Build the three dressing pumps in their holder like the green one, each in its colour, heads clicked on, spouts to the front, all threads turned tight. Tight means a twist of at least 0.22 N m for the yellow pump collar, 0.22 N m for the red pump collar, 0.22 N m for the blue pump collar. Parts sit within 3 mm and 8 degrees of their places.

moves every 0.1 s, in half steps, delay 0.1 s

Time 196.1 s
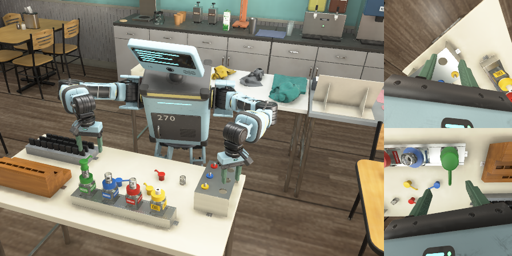C530 R404704552500600501400500506075e361665619 L549714522499600500408499462048e586671586

B504515555
B503513547
B503510538
B502507529
B501505518
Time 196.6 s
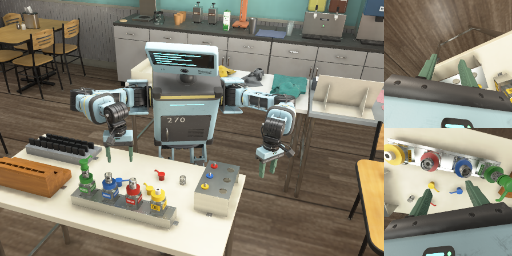C530 R437704536500600501401500486075e385665590 L585714535499600500417499445048e612671607

B500502508
hold
hold
hold
hold
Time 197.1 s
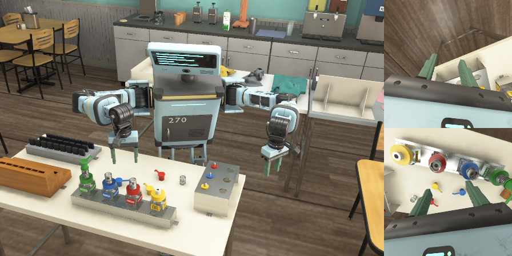C530 R439704535500600501401500485075e387665589 L587714537500600500417500444048e613671609

hold
hold
hold
R509508507500502500476
R522516517500504500500
R540530531500508500500
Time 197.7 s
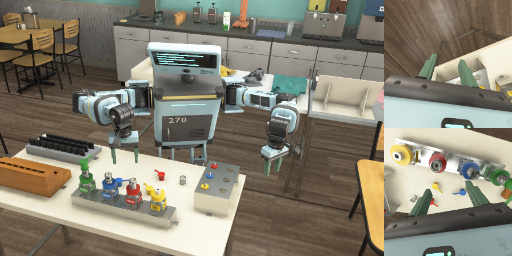C530 R441706536500600501401500486065e387665589 L588714537500600500418500443048e613671609

R559542544500512500500
R568550551500514500500
R572554556500516500500e518504486
R572554556500516498500
R572554556500514498500
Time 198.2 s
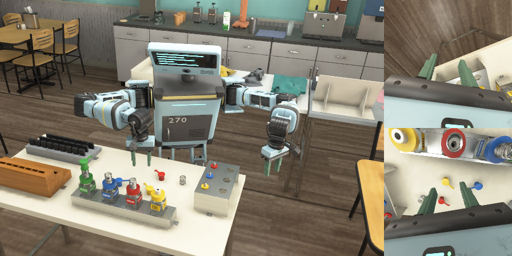C530 R456717547499600500400499497051e389667586 L588714537500600500418500443048e614671609

R572554556500514500500
R572554556502516500500
R574554556502516498500e550508472
R574554556500516498500
R572554556500516500500
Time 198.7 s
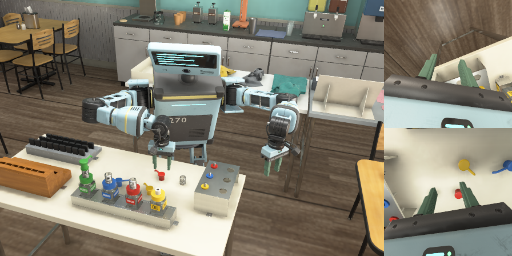C530 R476732563499600501401499512051e401670579 L588714536500600500418500443048e614671609

R570554553500514500500
R566552549500514498500
R557550544500512498500
R537544529500508500500e546520488
R514534514e523512495
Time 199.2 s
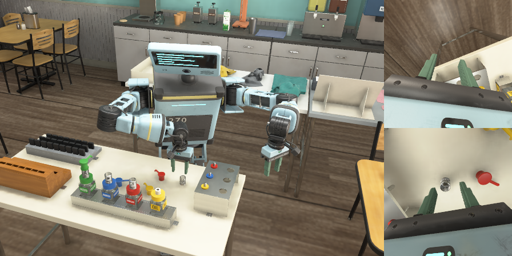C530 R494747577499600500403499525051e419676572 L588714537500600500418500443048e614671609

R504518502
hold
R500500500
hold
R500500500
R500512498
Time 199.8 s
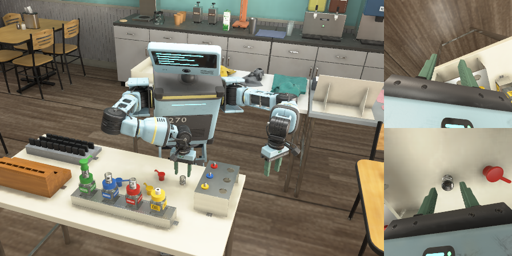C530 R496751579499600500404499526051e422678571 L588714537500600500418500443048e613671609

R500524498
R500528500
R500528500
R500526500
R500518500
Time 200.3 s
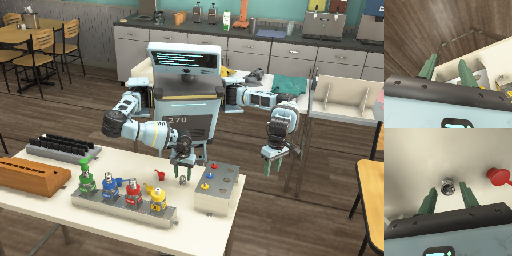C530 R496758578499600500404499527051e422682571 L588714537500600500418500443048e613671609

R500508500
hold
hold
R500500500500500500475
hold
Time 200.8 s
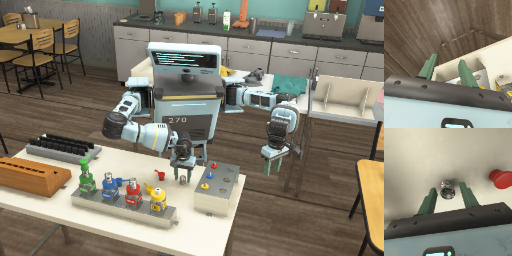C530 R496759578499600500404499526045e422683571 L588714537500600500418500443048e613671609

hold
hold
R500494500
R500480500
R497462492
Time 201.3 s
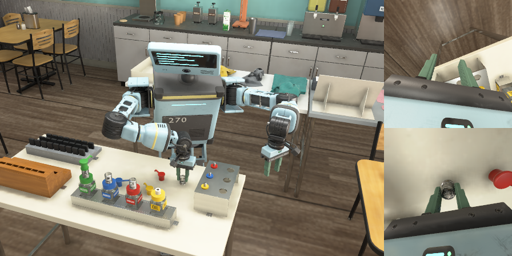C530 R496758578499600500404499526029e422682571 L588714536500600500418500443048e613671609

R491448475e481464506
R482438453
R476436436
R471436426
R471436424
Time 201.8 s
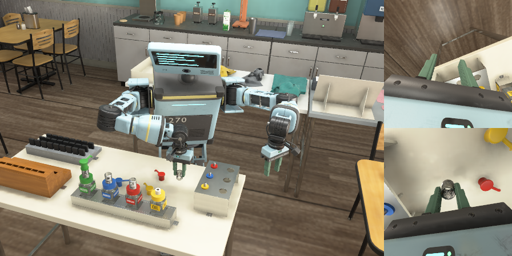C530 R492743567499600500404499526029e417675573 L588714537500600500418500443048e614671609

R471436424
R471436424
R471438426e495472507
R473438426
R471436424
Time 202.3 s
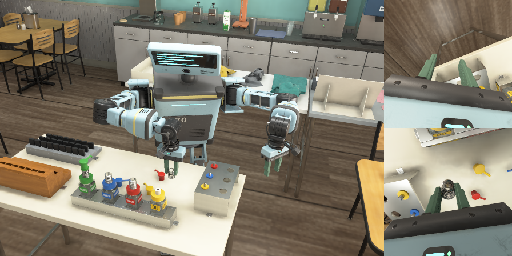C530 R483724544500600501404499526029e413667575 L588714537500600500418500443048e614671609

R471436424
R471442428
R473452428
R474480434
R475514440
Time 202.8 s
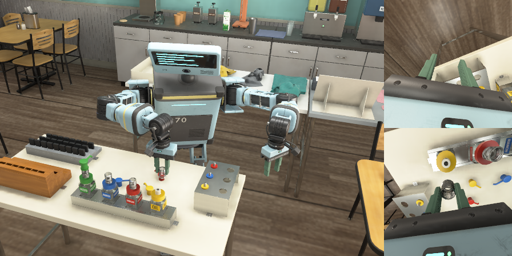C530 R476710525500600501403500526029e418665575 L588714537500600500418500443048e614671609

R484534456
R491534475e506510497
R497526492
R500516500
R500510502
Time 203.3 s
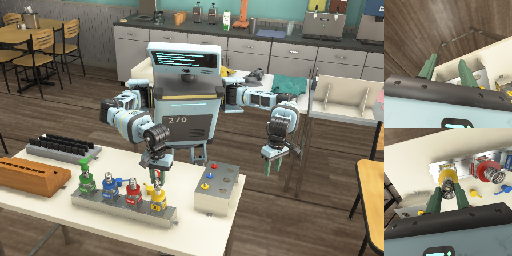C530 R473718518500600501403500526029e420668573 L588714537500600500418500443048e613671609

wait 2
R500500500
hold
R500502500
R500506500
R500512500
R500516500
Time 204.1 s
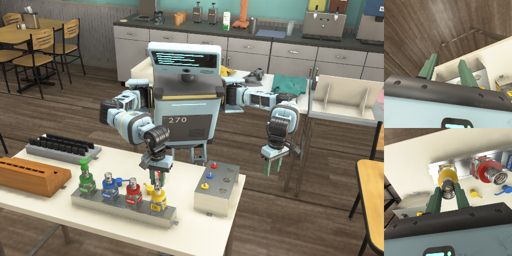C530 R473719518500600501404500526029e420668573 L588714537500600500418500443048e613671609

R500518500
R500520500
R500518500
R500514500
R500508500
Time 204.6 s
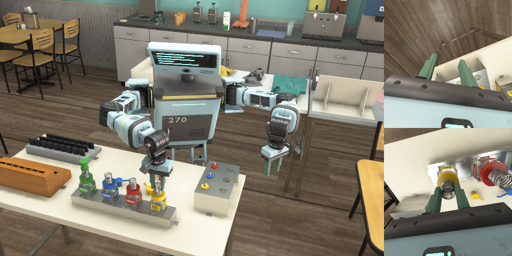C530 R473724518500600501404500526029e419671573 L588714537500600500418500443048e613671609

hold
hold
R500504500500500500519
hold
hold
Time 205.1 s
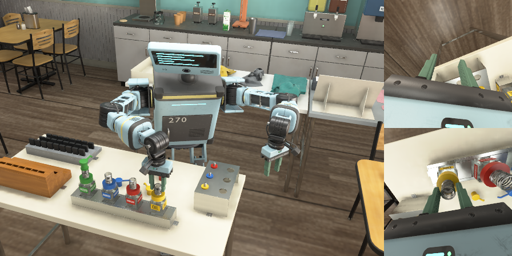C530 R473725518500600501404500526043e419671573 L588714537500600500418500443048e613671609

hold
R500492500
R500480500
R502460500500500500484
R503440504
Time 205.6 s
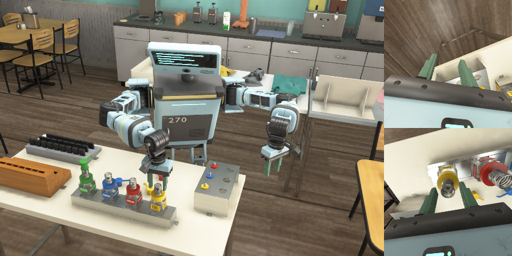C530 R473720518500600501404500526039e419670573 L588714536500600500418500443048e613671609

R516436514
R535450529e516468504
R551476541e518478504
R564502551e518490500
R571524558e525502495
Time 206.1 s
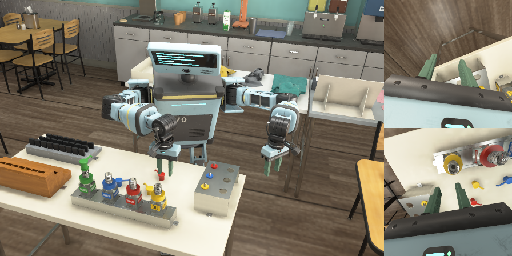C530 R482710525500600501404500526032e422663574 L588715537500600500418500443048e613670609

R577520560e531498496
R575528562
R577526560
R577526560
R575526562
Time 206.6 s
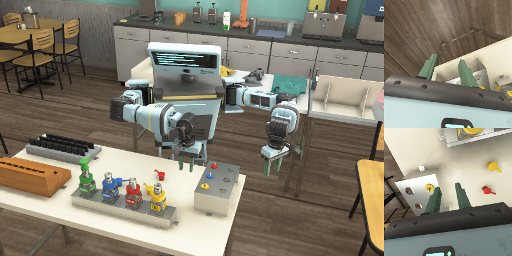C530 R505718544499600501404499526032e434665573 L588714537500600500418500443048e614671609

R575526560e552500501
R577526560
R571528558
R558536548
R540538533
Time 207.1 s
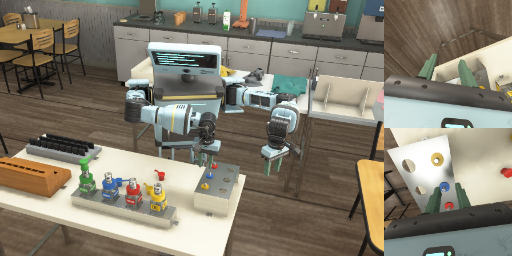C530 R524726560499600500404499526032e448667573 L588714537500600500418500443048e613671609

R520534517
R507522505
hold
hold
R500500500
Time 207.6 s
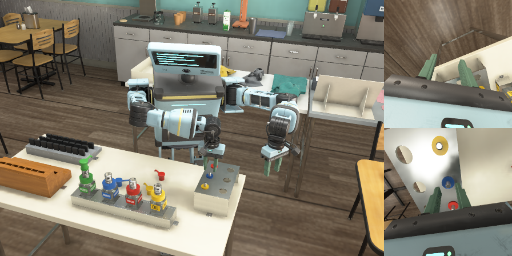C530 R527731562499600501404499526032e451670573 L588714537500600500418500443048e613671609

hold
R500506500
R500514500
R500522502e500502500
R500524502e502508498
R500522500e502510498
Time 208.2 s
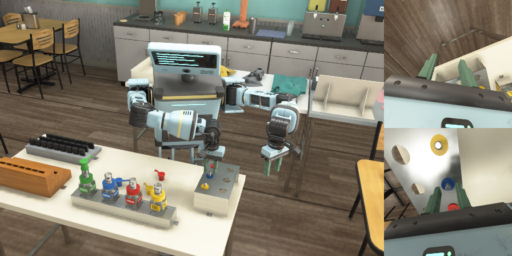C530 R527735562499600500404499526032e451671573 L588714537500600500418500443048e614671609

R500520500
R500512500
hold
hold
R500500500500500500475
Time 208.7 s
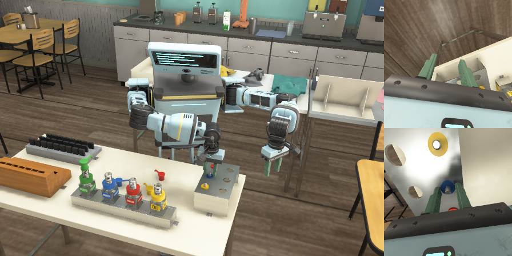C530 R527738562499600501404499526032e451673573 L588714537500600500418500443048e614671609

hold
hold
hold
R500498500
R500484500
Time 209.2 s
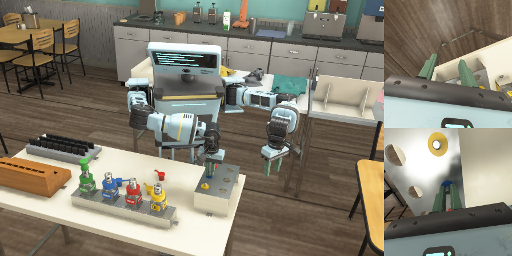C530 R527738562499600501404499526011e451673573 L588714537500600500418500443048e613671609

R500464500
R500436500500500500504
R498414500
R488408496e489452511 Le500498500
R475420493e475458509
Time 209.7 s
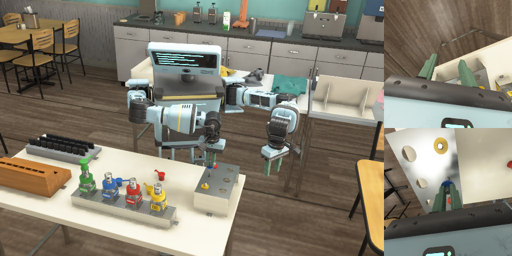C530 R526722562499600501404499526011e451667574 L588714537500600500418500443048e613671609

R445442485e449468504
R418462477
R402474475
R398476475
R396478475e408492510
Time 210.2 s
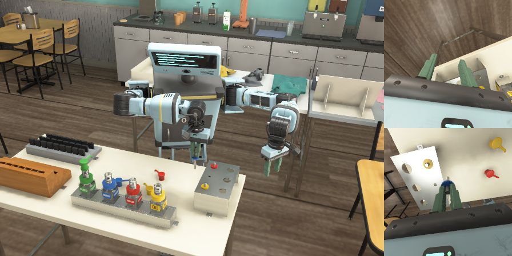C530 R504709556500600500403500526011e429659575 L587714536500600500417500443048e614671609

R397478473
R397476473
R395478472
R397476473
R396476475e428502529
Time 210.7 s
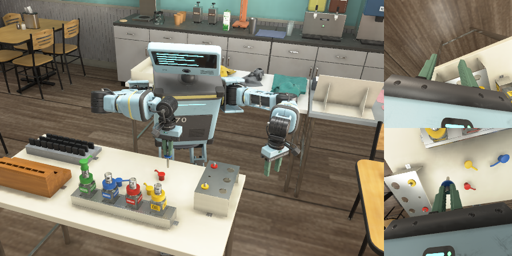C530 R475702548500600501403500526011e406660580 L588714536500600500418500443048e613670609

R394476474e431498534
R395478472
R397476473
R397476473
R397476473
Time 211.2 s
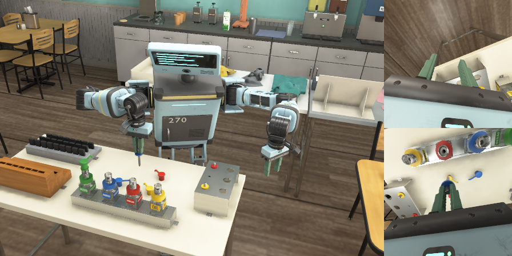C530 R449696542500600501403500526011e392661587 L588714537500600500418500443048e613670609

R397478473e462500529
R404488476
R416504479
R442536484
R465558489
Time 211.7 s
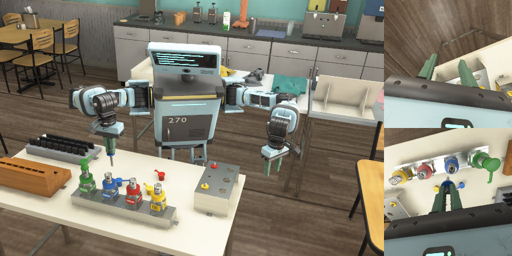C530 R424694535500600501403500526011e381663594 L588714537500600500418500443048e613670609

R485556494
R496540498
R500520500
hold
hold
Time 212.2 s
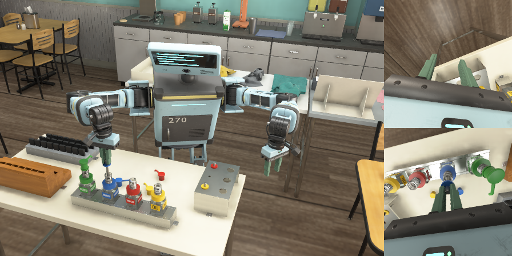C530 R421705534500600501403500526011e378669595 L588714537500600500418500443048e613670609

R502508500
R502514500
R502518500
R500520502
R500528502e496504503
R500540500
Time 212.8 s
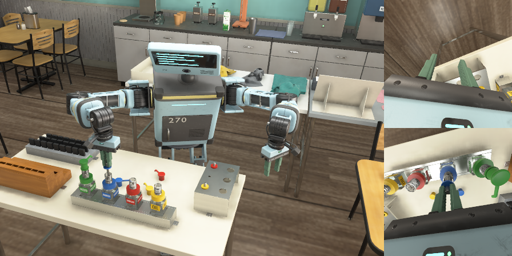C530 R421709534500600500404500526011e377670596 L588714537500600500418500443048e613670609

R500550500
R498556500
R498546500
R500532500
R500520500
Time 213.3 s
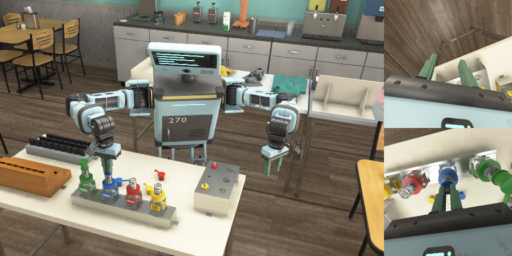C530 R421717534500600500404500526011e376673596 L588714537500600500418500443048e613670609

hold
hold
R500512500
R500506500
R500500500
R500496500
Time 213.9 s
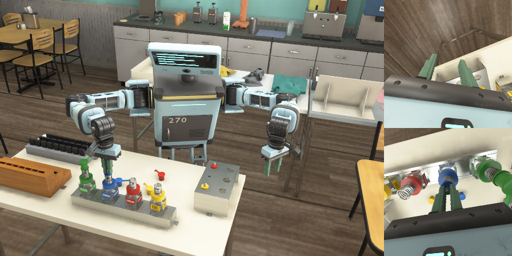C530 R421718534500600500404500526011e376673596 L588714537500600500418500443048e614670609

hold
hold
R500496500
hold
hold
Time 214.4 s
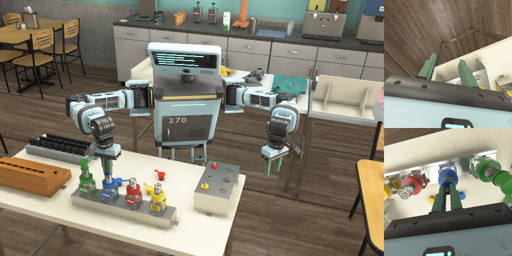C530 R421717534500600501404500526011e376673596 L588714536500600500418500443048e613670609

R500502500
R500506500500500500518
hold
hold
hold
R500500500
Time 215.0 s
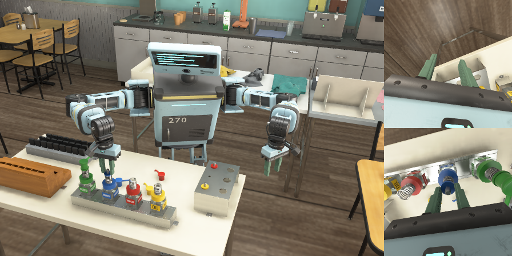C530 R421718534500600501404500526029e376673596 L588714537500600500418500443048e613670609

R500488500
R502470500500500500503
R506448503
R515434506e512468498
R536446515
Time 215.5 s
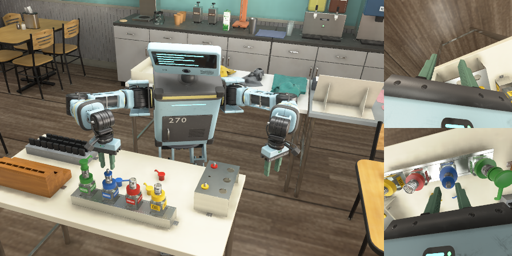C530 R422707535500600501403500526032e378669596 L588714536500600500418500443048e613670609

R557468523
R579494532
R590512538
R596522540e529492478
R598522539e536490474
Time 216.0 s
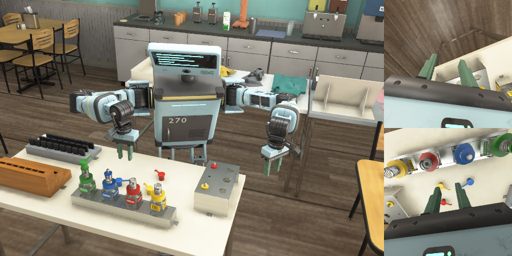C530 R441705543499600500403499526032e382666592 L588714537500600500418500443048e613671609

R598520539e540490473
R596522538e548490470
R596520540
R596520540
R596520538500500498500
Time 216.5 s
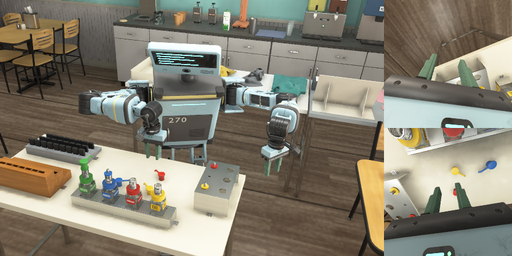C530 R470711555499600500404499526032e398663582 L588714537500600500418500443048e613670609

R596520538
R596520538e572492475
R596520538e579490478
R596520538e585494481
R596520540
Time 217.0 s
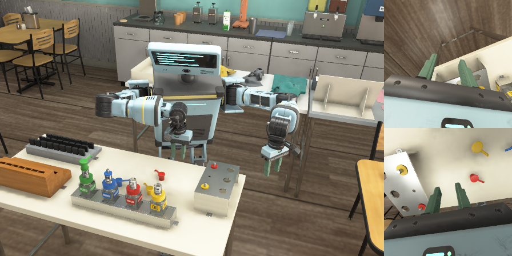C530 R494716565499600500404499526032e415662576 L588714537500600500418500443048e613670609

R594520540
R594518538
R596520538
R594522538e596502506
R582528535
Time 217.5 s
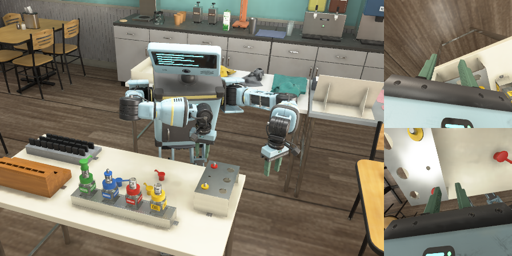C530 R523723577499600500404499526032e446663574 L588714537500600500418500443048e613670609

R565534526
R538536515
R517530506
R506518503
hold
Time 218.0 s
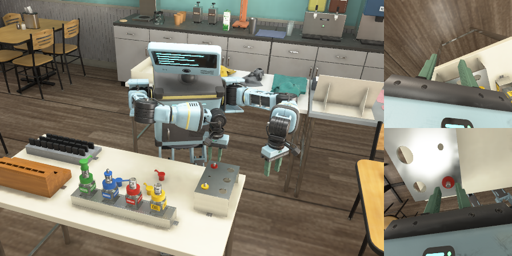C530 R533731581499600500404499527032e456667575 L588714536500600500418500443048e613670609

hold
hold
R498510500
R498520500
R498526500
R500524502
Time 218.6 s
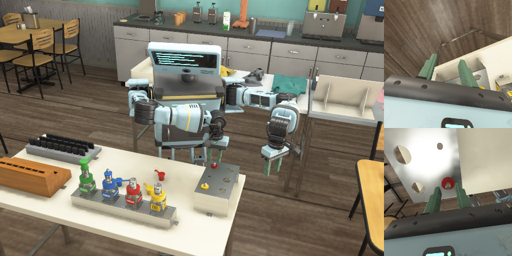C530 R532734581499600500404499527032e456669574 L588714537500600500418500443048e613670609

R500520502
R500516500
hold
R500504500
R500500500500500500475
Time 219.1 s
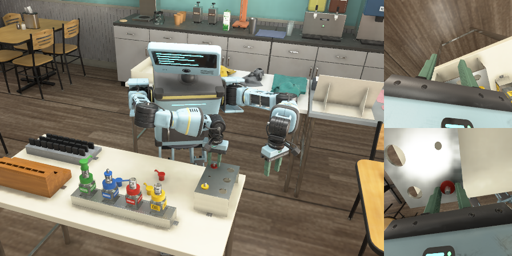C530 R532738581499600500404499526032e456671574 L588714537500600500418500443048e613670609

R500500500
hold
hold
R500498500
R500486500
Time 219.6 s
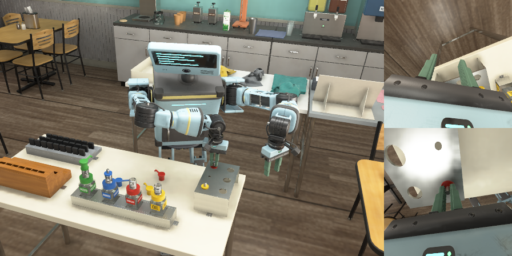C530 R532738581499600500404499526011e456671574 L588714537500600500418500443048e613670609

R500468500
R500440500500500500504e499462508
R500418498
R495412495
R483418490
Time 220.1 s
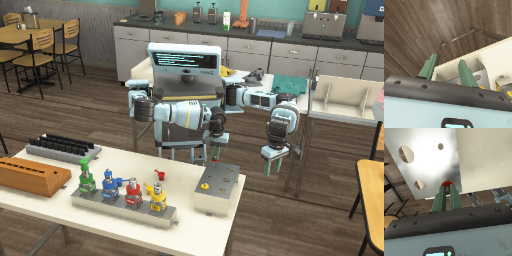C530 R532726581499600500404499526011e456664575 L588715537500600500418500443048e613671609

R459440475
R439460460
R422470450e426486495
R416474447
R414476447
